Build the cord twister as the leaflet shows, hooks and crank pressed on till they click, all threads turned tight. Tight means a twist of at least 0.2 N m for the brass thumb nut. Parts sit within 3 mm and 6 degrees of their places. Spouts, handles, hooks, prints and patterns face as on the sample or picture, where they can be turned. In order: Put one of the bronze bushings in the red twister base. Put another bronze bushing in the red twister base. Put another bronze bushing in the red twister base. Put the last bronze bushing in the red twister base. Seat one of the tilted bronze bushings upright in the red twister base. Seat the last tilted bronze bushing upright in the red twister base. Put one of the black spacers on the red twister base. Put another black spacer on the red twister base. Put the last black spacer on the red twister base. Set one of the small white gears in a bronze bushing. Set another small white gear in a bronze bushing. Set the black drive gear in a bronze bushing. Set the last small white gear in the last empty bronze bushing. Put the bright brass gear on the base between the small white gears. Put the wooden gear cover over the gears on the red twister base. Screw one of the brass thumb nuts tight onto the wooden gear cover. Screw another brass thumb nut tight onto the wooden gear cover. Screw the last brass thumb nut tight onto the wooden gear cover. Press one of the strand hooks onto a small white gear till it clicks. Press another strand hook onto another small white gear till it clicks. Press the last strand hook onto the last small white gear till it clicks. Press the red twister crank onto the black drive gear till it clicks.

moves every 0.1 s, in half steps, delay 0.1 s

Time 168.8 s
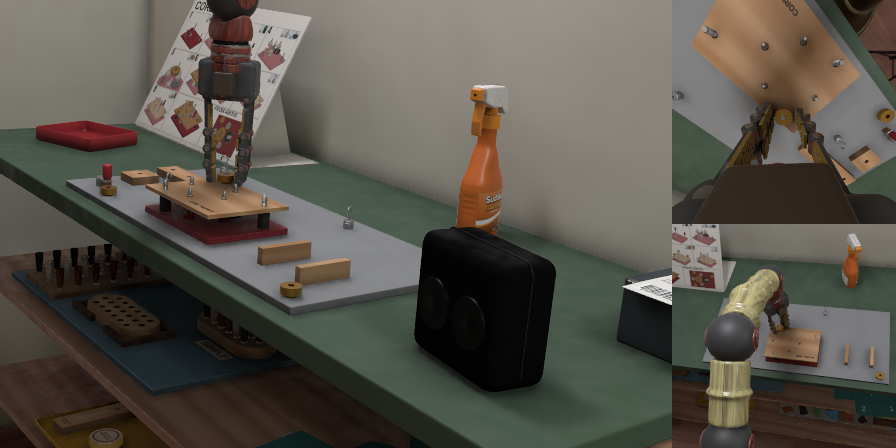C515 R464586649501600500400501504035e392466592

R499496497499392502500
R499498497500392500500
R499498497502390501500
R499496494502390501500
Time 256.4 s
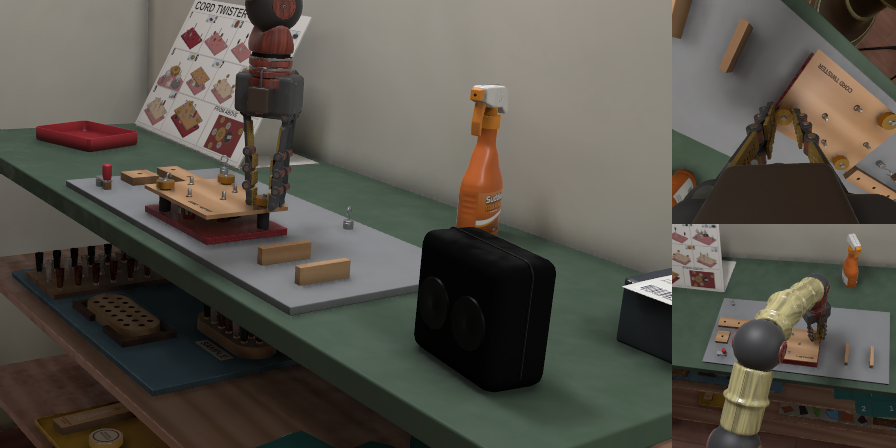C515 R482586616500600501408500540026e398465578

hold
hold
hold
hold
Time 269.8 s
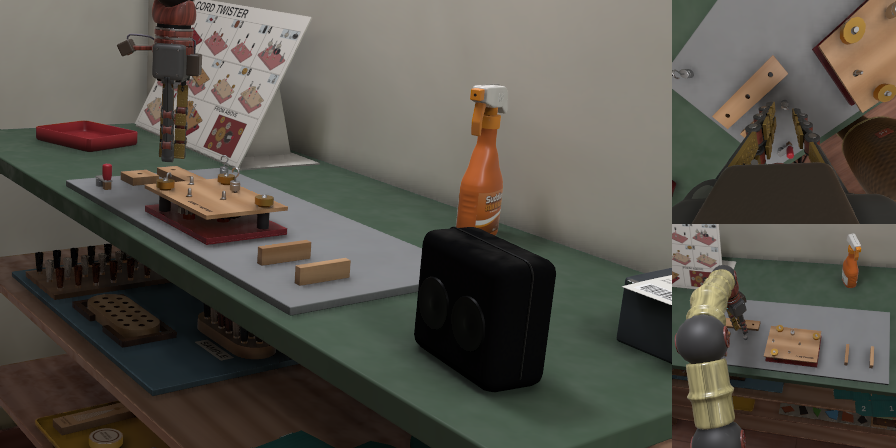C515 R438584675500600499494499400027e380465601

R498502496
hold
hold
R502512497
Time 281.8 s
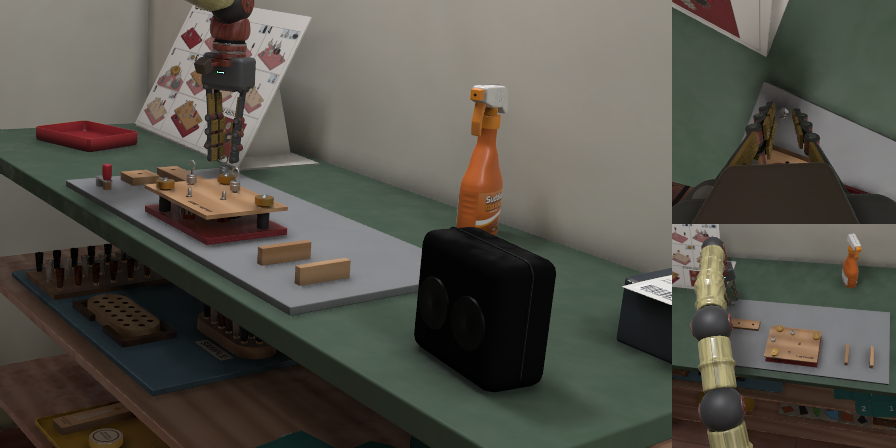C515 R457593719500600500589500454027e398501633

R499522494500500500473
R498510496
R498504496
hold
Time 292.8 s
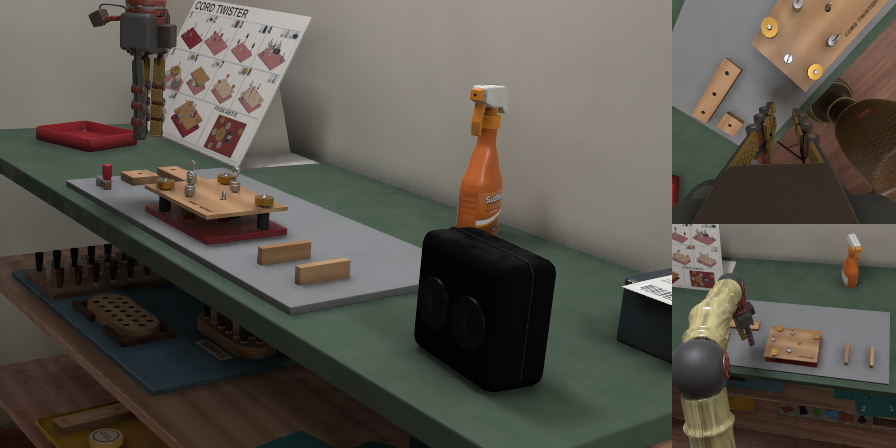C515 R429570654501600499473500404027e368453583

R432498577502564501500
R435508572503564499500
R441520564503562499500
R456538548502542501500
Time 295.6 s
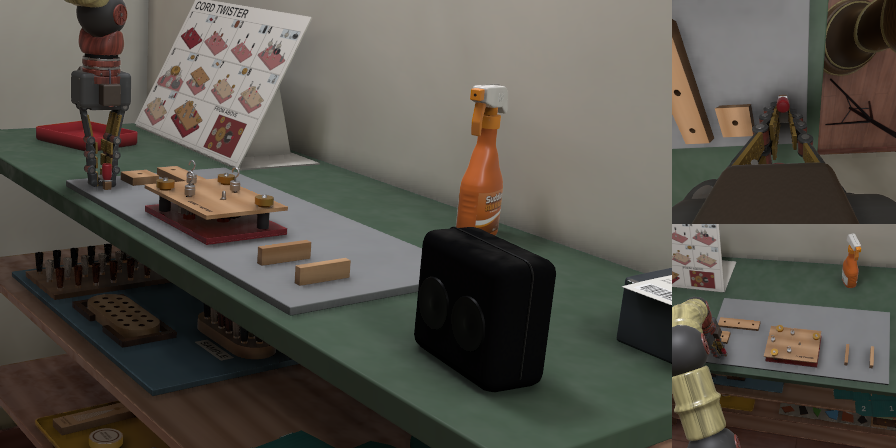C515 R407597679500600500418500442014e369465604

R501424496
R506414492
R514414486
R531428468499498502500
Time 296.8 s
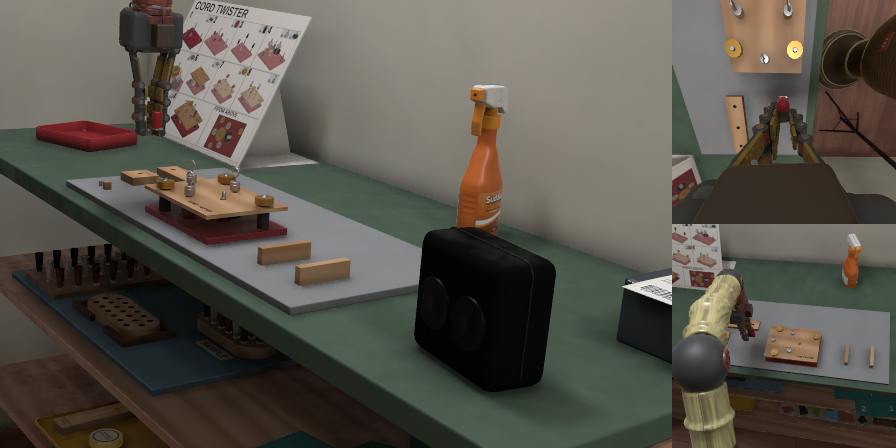C515 R433570655499600500422500437014e371454584

R572496428498494499500
R571496429498494499500
R571498429498494499500
R571500429498494499500
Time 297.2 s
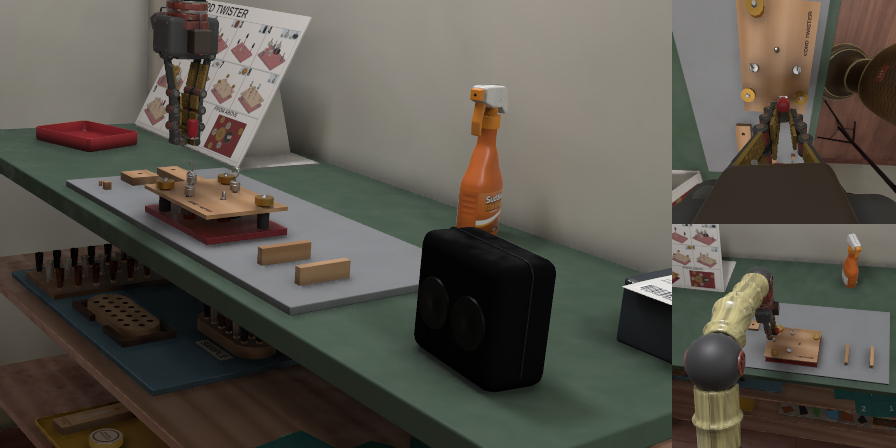C515 R449570639499600500425500433014e376455580

R569504433501494498500
R554524447501496498500
R535542461498498499500
R516544479
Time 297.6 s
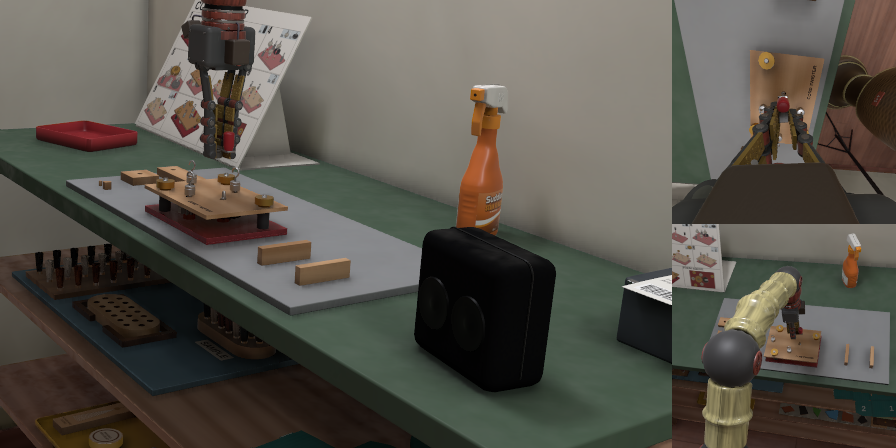C515 R464572626499600501428500431014e383457577

R504532493
R499516497
hold
hold
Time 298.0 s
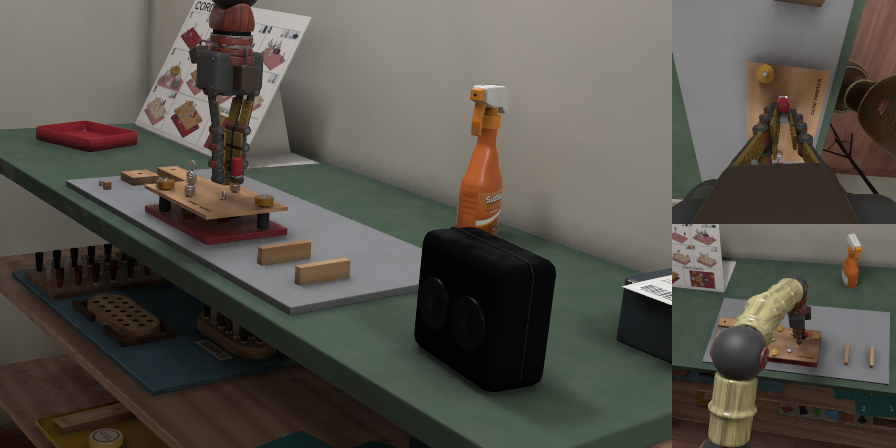C515 R466580623500600500428500430014e387459578

hold
hold
R498502496500498500500
R498506496500496500500
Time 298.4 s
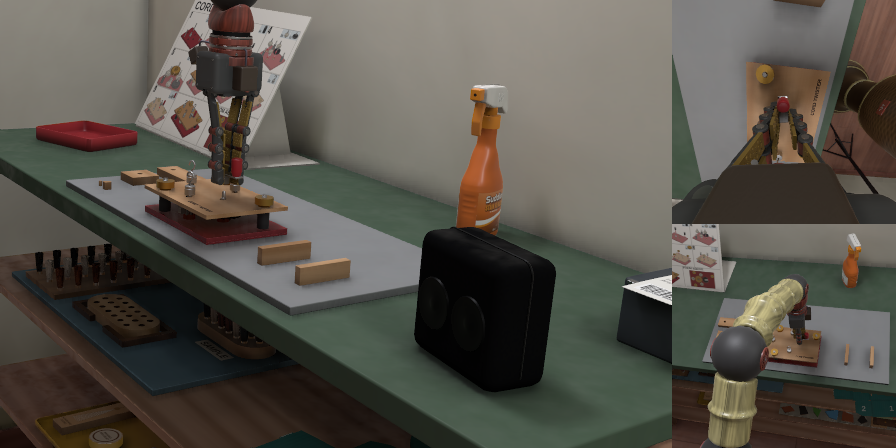C515 R467580623500600500428500430014e387459578

R498506496
R498506496
R498508496
R498508496
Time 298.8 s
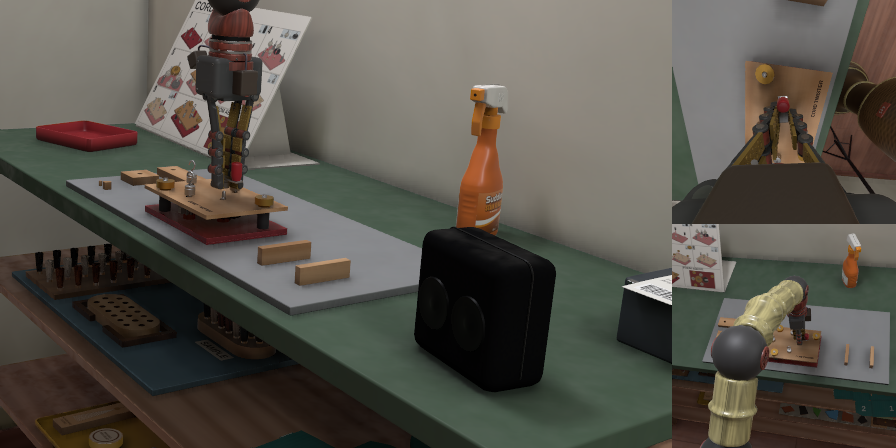C515 R466582623500600500430500429014e388460578

R499506497
R499506497
R499508497
R498506496
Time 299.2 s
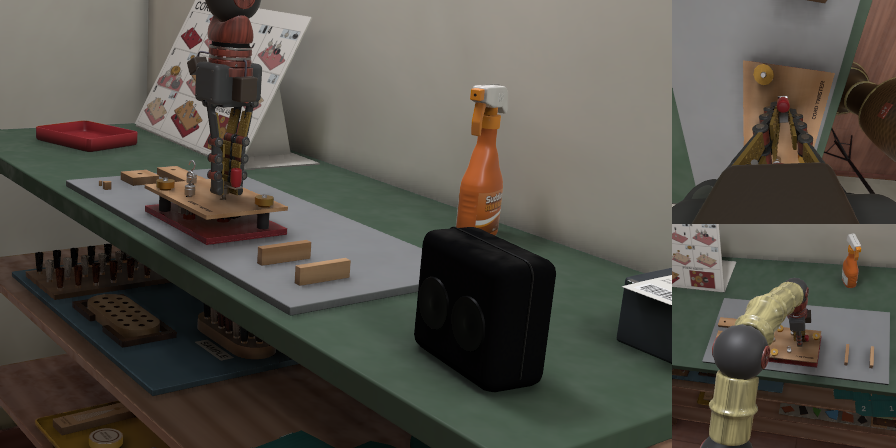C515 R466584623500600500430500429014e389461579

R498502496
hold
hold
R498508496
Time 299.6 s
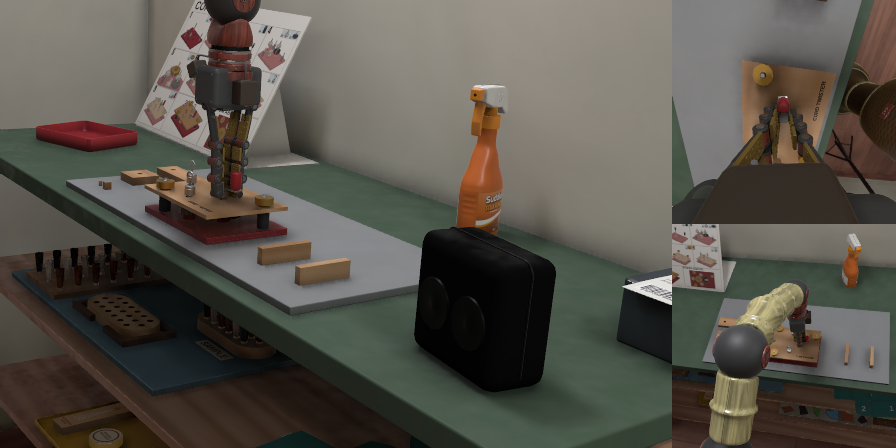C515 R466585623500600500430500429014e389461579

R496514495
R493522493
R491530492500498500500
R490538493
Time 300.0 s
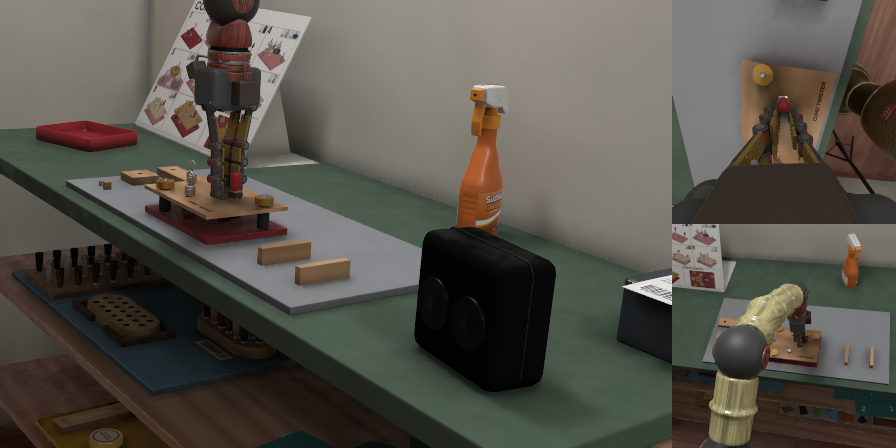C515 R466586623501600500430501429014e389461579

R490544493
R491546492
R491546492499500504500
R493534493
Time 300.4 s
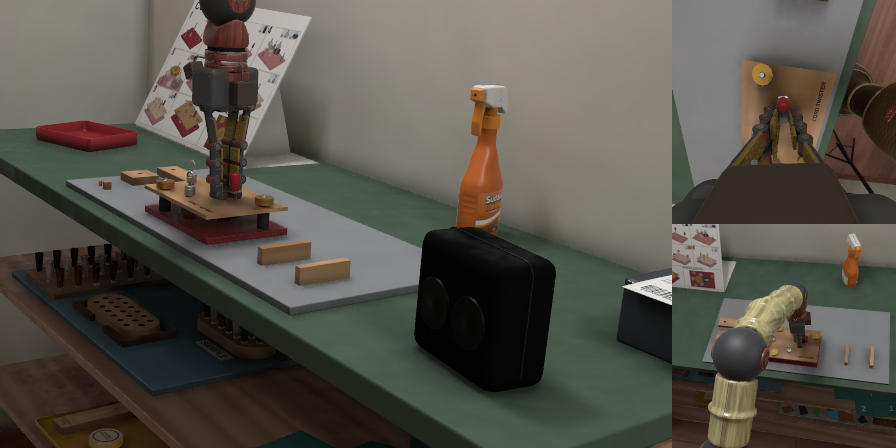C515 R466586623502600501430502429014e389461579

R496522495
R497512498
R498504496
R498502496
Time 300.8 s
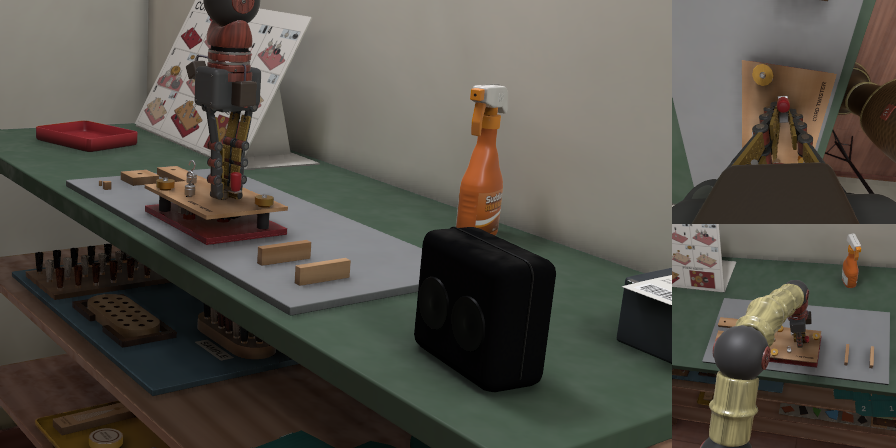C515 R466586623500600500430500429014e390461579

hold
hold
R498496496
R499490497
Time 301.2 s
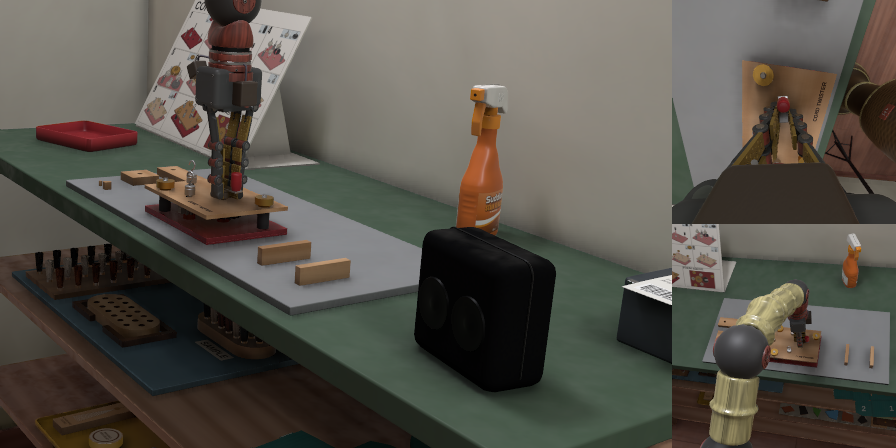C515 R467586623500600500430500429014e389461579

hold
hold
R499492497501500498510
hold
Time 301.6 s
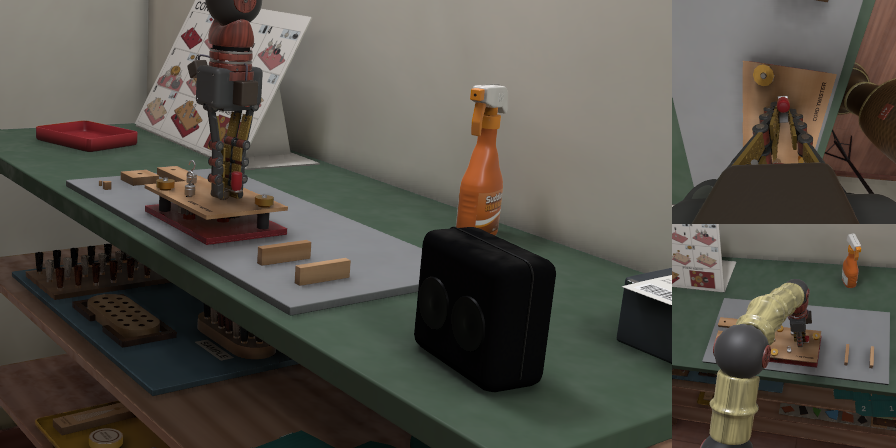C515 R467585623500600500430500429014e389461579

hold
hold
hold
hold
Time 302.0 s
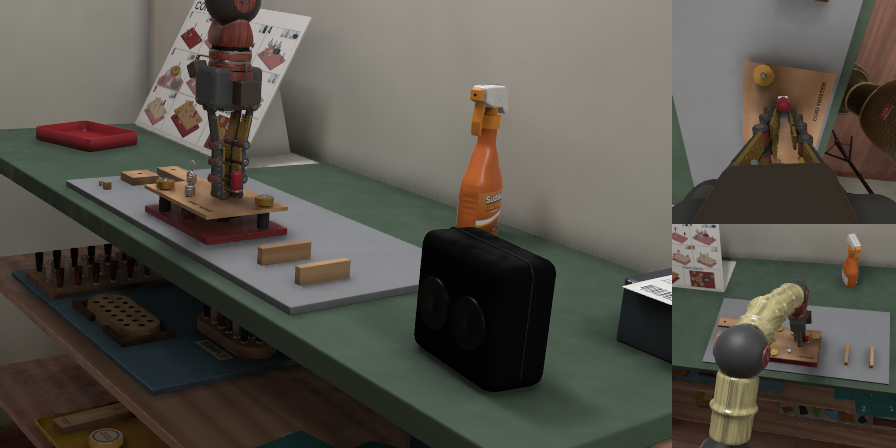C515 R467585623500600500430500429016e389461579

hold
hold
R498494499
R498478496
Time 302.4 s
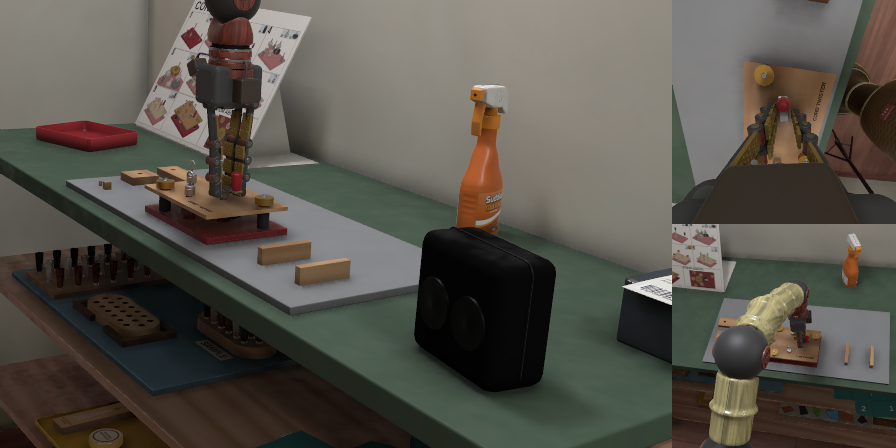C515 R467585623500600500430500429024e389461579

R498458496
R499444497
R499434497500500500540
R496430495500500500540
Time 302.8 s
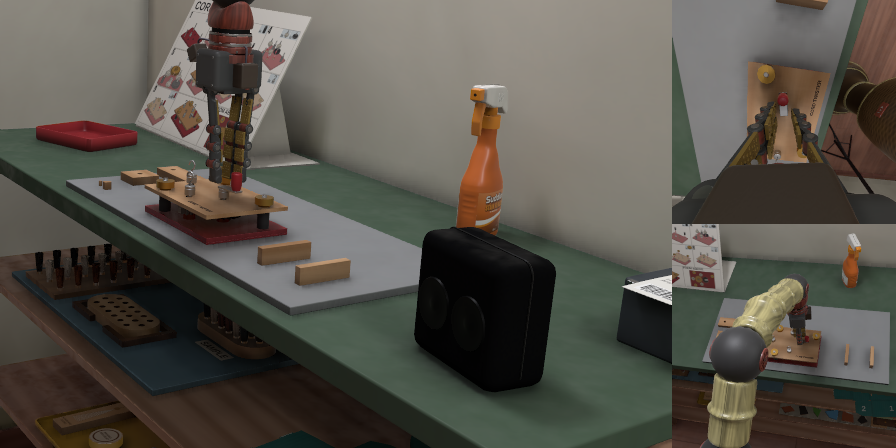C515 R467577623500600500430501429024e386458577

R491430492500500500540
R482432488499500502540
R477436485499500502540
R478450486500500500540
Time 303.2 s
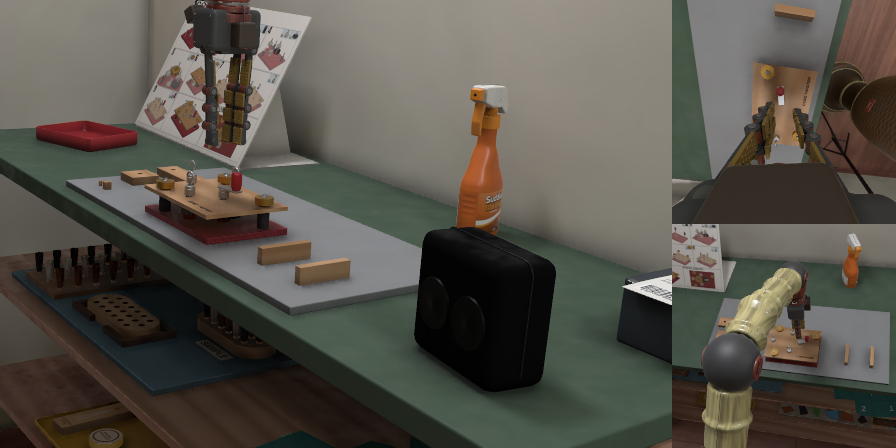C515 R464563622500600500430500429033e380454574

R484464487500500500540
R493484493499500502540
R499494497499500502540
R499500497500500500536
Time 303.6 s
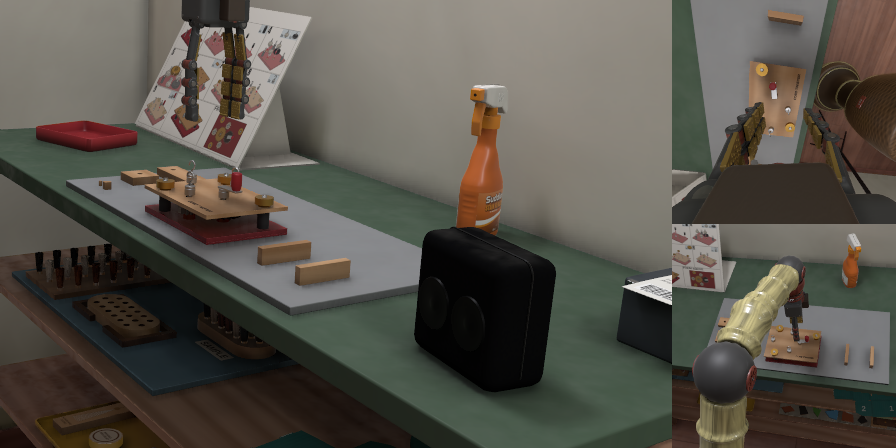C515 R461555620501600500430500429068e375451571

hold
hold
hold
R499496497
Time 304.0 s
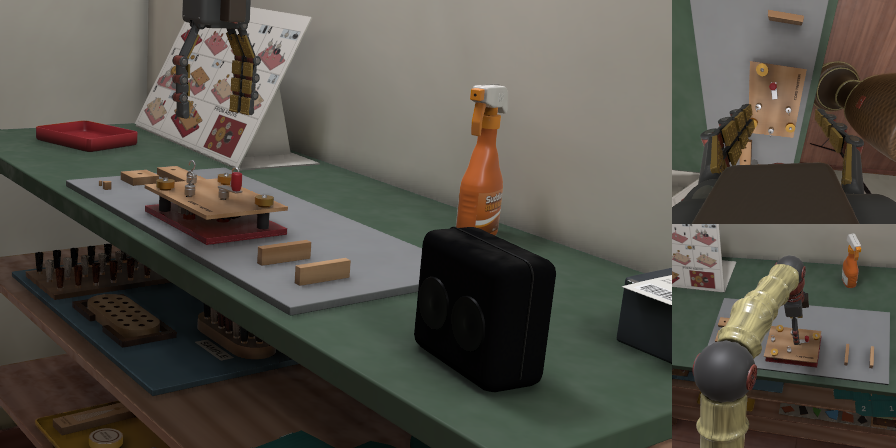C515 R461555620501600500430500429103e375451571

hold
hold
hold
hold
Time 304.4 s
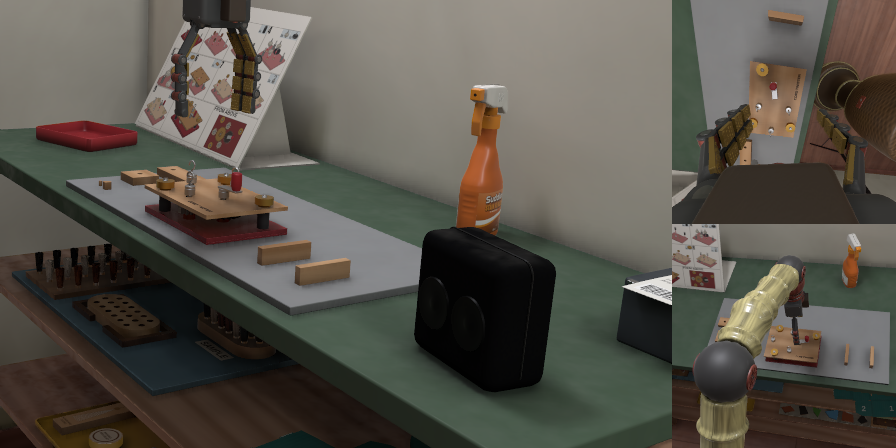C515 R461555620500600500430500429104e375451571

hold
hold
hold
hold
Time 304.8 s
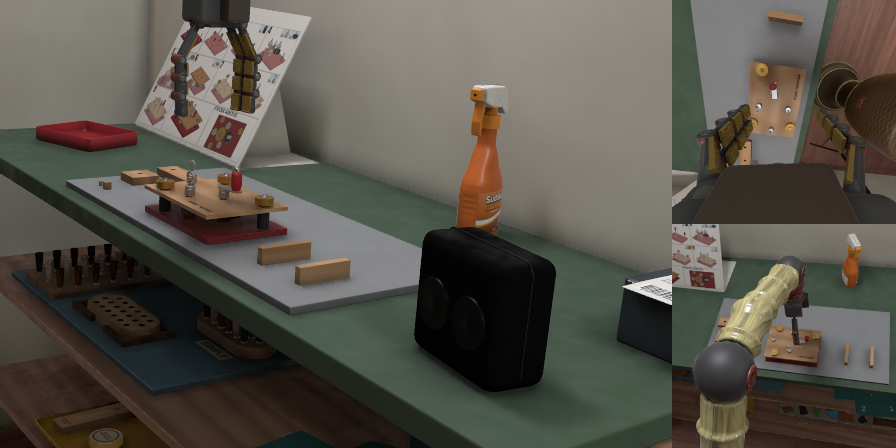C515 R461555620500600500430500429104e375451571

hold
hold
hold
hold
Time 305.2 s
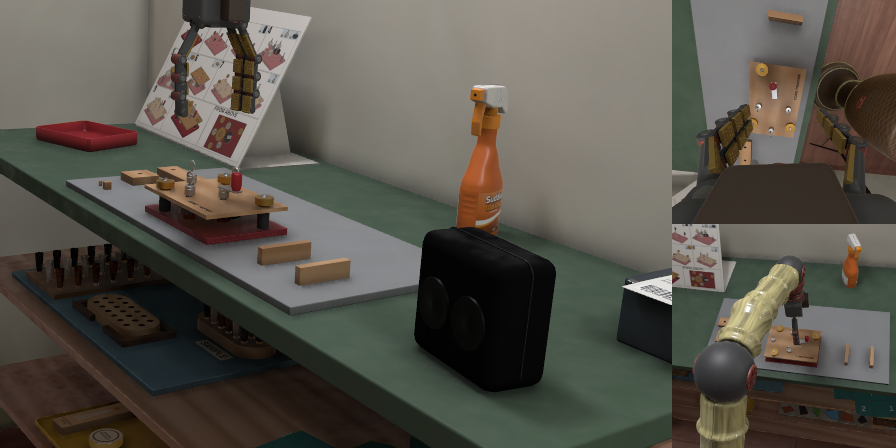C515 R461555620500600500430500429104e375451571

done
